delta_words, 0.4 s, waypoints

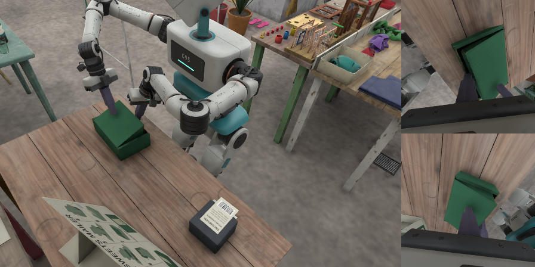R -319 794 890, 26 93 -27, 59 7 81, 0. L -225 834 893, -34 94 7, -85 -27 -46, 0. Base. Camera 1722, 4 71 70, 100 -6 0

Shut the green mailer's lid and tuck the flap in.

R right 2 down 13 away 2 tipaway 0 L right 22 up 16 away 19 tipaway 0 B500500500
